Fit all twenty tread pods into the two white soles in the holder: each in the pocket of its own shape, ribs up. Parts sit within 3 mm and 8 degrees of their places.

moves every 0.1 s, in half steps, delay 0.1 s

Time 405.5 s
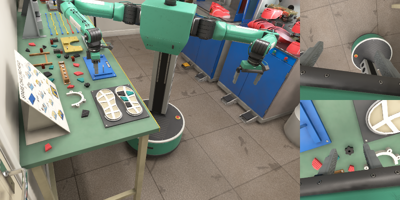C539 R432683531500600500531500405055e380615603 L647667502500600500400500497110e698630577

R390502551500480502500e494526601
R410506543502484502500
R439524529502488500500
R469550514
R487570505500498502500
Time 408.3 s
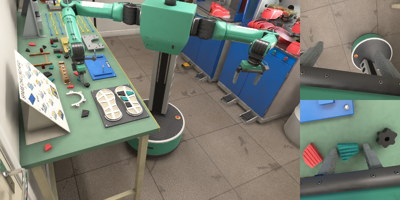C539 R409711542500600500545500411054e378626624 L647667502500600500400500497110e698630577

hold
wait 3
R500490502
R500480502
R502454502
R502428502e501486516
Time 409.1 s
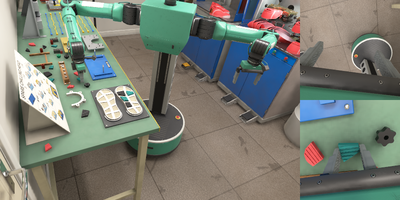C539 R408710542500600501545501411040e378626625 L647667502500600500400500497110e698630577

R502408502e502484519
R502404498500502500500e502482509
R513414488500512500500
R523430476500524500500
R540458455502544500500
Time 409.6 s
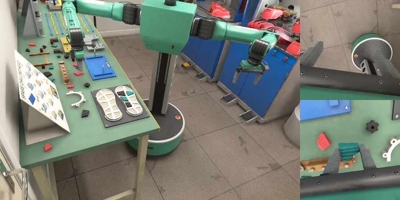C539 R410688541500600500542500409040e378622628 L647667502500600500400500497110e698630577

R553482437502562500500
R566494426500570500500
R569498422498574500500
R568498424498576500500e524472393
R568498426498578500500
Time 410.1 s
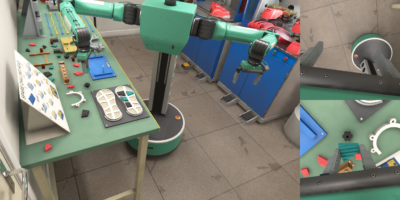C539 R424682524499600501488501401040e380616605 L647667502500600500400500497110e698630577

R568502424498578500500
R568514424500576500500
R564538425500574500500e545504397
R558560432498568500500e545512409
R545574448498554500500e539522426
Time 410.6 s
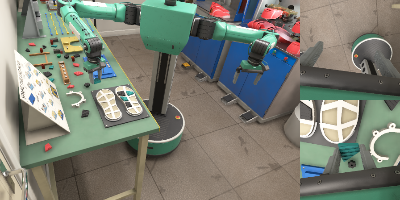C539 R441686503499600501426500432040e389612577 L647667502500600500400500497110e698631577

R529574467498536500500
R513554484498518500500
R502530498498506500500
R497510504498502500500
hold
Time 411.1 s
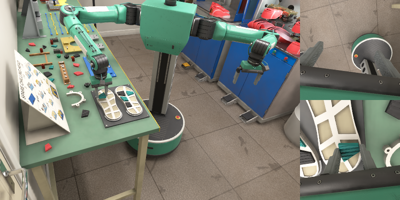C539 R449702494500600501410500457040e395618564 L647667502500600500400500497110e698631577

hold
hold
hold
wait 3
R498506502
R498514502500498500500
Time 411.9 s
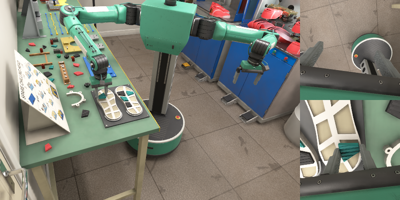C539 R449702494500600500410500457040e395618565 L647667502500600500400500497110e698631577

R498516502
R500512502
R500510502
R500508502
R500506502
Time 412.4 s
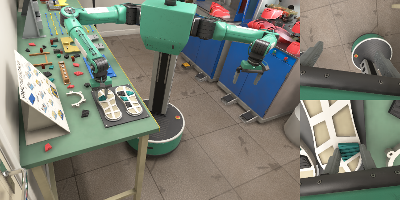C539 R449706494500600501410500456040e396620564 L647667502500600500400500497110e698631577

hold
hold
R497500504500500500510
R497500504500500500508
hold
hold
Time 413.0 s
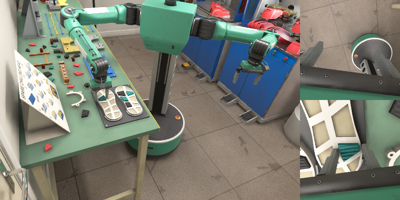C539 R449707494500600500410500456049e395621564 L647667502500600500400500497110e698631577

R500496502
R500488502
R497466505
R491440513e490468518
R478420530500504500500
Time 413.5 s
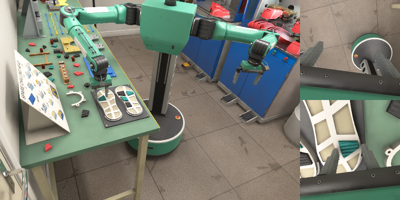C539 R448702495500600500410500456048e395619565 L647667502500600500400500497110e698631577

R458410555500506500500
R440422578500508500505
R426446593500508498500
R421472600502510498500e453500621
R420490602502510500500
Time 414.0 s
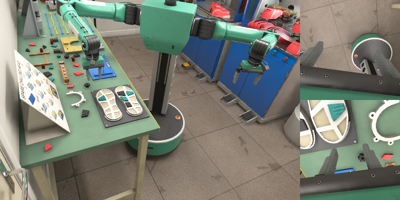C539 R434684512500600500407500462053e385612586 L647667502500600500400500497110e698631577

R421498600502510500500
R420502602502510500500
R420500602502510500500
R420500602500510500500
R420500602500510500500
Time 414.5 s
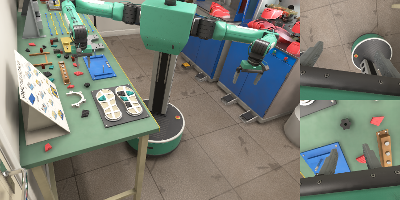C539 R414683539500600500404500471053e378619621 L647667502500600500400500497110e698630577

R420500602502510500500
R420500602502510500500
R422500603502510500500e536550613
R421500600500510502500
R421500600500510502500
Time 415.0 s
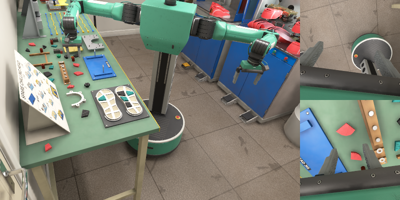C539 R393683566501600500402501480053e384631656 L647667502500600500400500497110e698630577

R420500602502510500500
R422500603502510500500e550538575
R423500601502510500500e549534569
R421500600500510502500
R420500602500510502500e544496556
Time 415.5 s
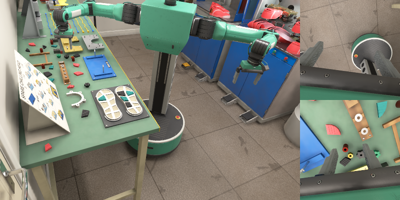C539 R373683593501600500401501489053e398642679 L647667502500600500400500497110e698630577

R420500602502510500500e539486551
R421498600502510500500e531494537
R421498600500510502500e529502530
R421500600500510502500e525502526
R421500600502510502500e515498515
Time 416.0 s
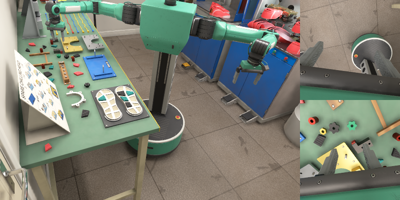C539 R352683620501600500400501498053e408642691 L647667502500600500400500497110e698630577

R421502598502510502500e510496510
R423508599502510502500e503494505
R434526587500508500500e502496502
R448550567500506500500e498506498
R463570544502504502500e499514496
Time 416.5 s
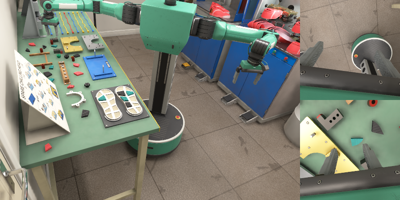C539 R333688645501600500400501506053e411641693 L647667502500600500400500497110e698630577

R482578521e501518496
R493566505
R498540502
R500516500
R502504500
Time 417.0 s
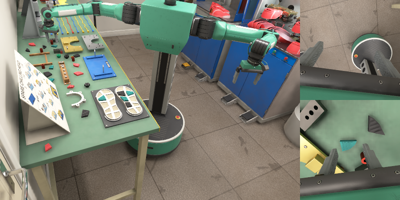C539 R330703649500600501400500507053e411645692 L647667502500600500400500497110e698630577

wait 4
R502498498
hold
hold
R502498500
hold
R502500500
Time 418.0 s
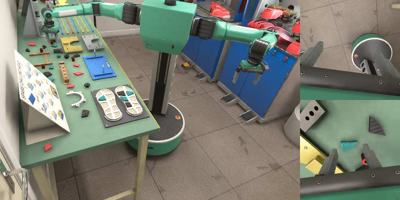C539 R330704648500600500400500507053e411645693 L647667502500600500400500497110e698630577

R502512500
R502526500500502500500
R502530502
R502526502
R502518500
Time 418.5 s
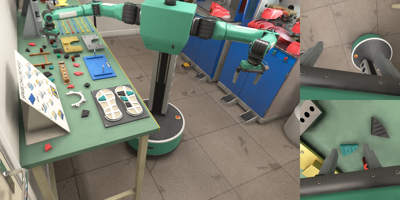C539 R330709648500600500400500508053e411646692 L647667502500600500400500497110e698630577

R502510500
hold
hold
R500498502500500500473
hold
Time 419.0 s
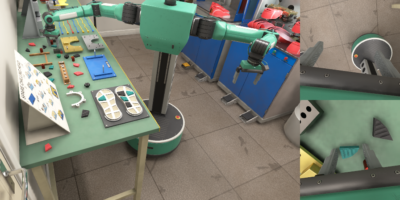C539 R330711648500600500400500508053e411646692 L647667502500600500400500497110e698630577

R502498500
hold
hold
hold
R500490500
R500478500
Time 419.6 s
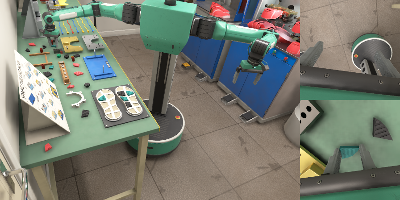C539 R330711648500600501400500508039e411646692 L647667502500600500400500497110e698630577

R502450500e503492505
R502422500e501488504
R507404493500496500500e499482504
R516402481500492500500e499480504
R533416456500486500500
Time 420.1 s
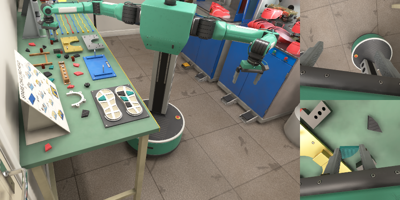C539 R331693647500600500400500507039e411643693 L647667502500600500400500497110e698630577

R553436429500478498500
R567464409500470498500
R575486399500466500500e490502490
R578498395500466500500e483504482
R579500393498466498500e478502477
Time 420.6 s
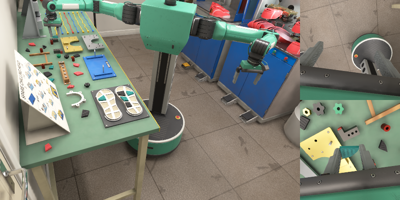C539 R347682626499600501402499483039e410640693 L647667502500600500400500497110e698630577

R579500393498466498500e471494472
R580500394498466498500e465494462
R580500394498464498500e460490455
R581498392498464500500e454484444
R580500394500466500500e451478439
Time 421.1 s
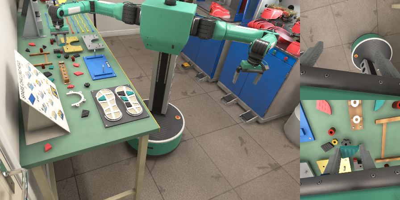C539 R367682597500600501412500452039e402639684 L647667502500600500400500497110e698630577

R580500394500466500500e448480424
R580500394498466498500
R578498395498466498500
R578498395498466500500
R578498395498464500500
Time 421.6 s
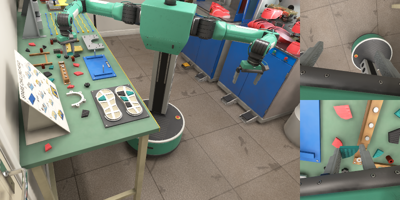C539 R388682568500600501431501427039e388632663 L647667502500600500400500497110e698630577

R580498396498464498500
R580498396500466500500
R580498396500466500500
R578498395498466500500e490468367
R578498395498466500500e500466367
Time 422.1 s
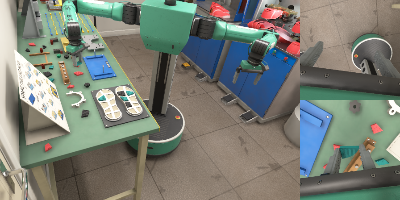C539 R408682540500600502458501409039e378623630 L647667502500600500400500497110e698630577

R578498397498466500500e511472365
R578498397498466500500e520480367
R578498395498466500500e530480369
R578498395498466500500e540486371
R578496397498466500500e549488375
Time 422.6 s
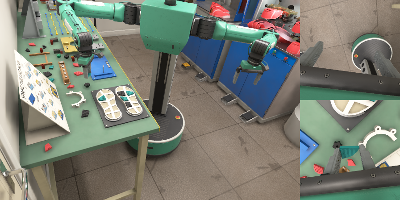C539 R429682511499600501489501401039e382616594 L647667502500600500400500497110e698630577

R578496397498466500500e557492381
R576498397498466500500e564496386
R576502397498466500500e571504390
R576508397498466500500e578508395
R576532397498466500500e586524399
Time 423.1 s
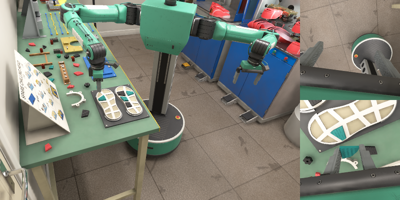C539 R450683483500600501521501402039e397614562 L647667502500600500400500497110e698630577

R571558402498468500500e588540409
R557578422498474500500e580550424
R540580443498480500500e564550447
R518558469e539536469
R504532489496496499500
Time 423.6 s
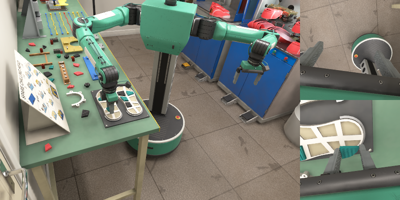C539 R466700461500600502544502410039e418624540 L647667502500600500400500497110e698630577

R496510499
hold
hold
hold
hold
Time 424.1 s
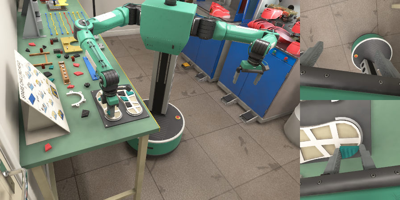C539 R466702460500600500545500411039e420626539 L647667502500600500400500497110e698630577

hold
R495498503
hold
R497500504
hold
R499498504
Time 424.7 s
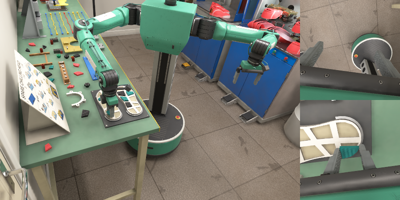C539 R466702460500600500545500411039e420626539 L647667502500600500400500497110e698630577

R499498504
R498504502
R498512500500500502500
R500514500
R500512502
R497510504
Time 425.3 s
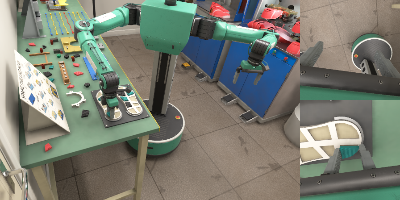C539 R466705460499600500545501411039e420628539 L647667502500600500400500497110e698630577

R497508504
R498504502
hold
R500500502
hold
R500500502498500500510
R500500502498500500508
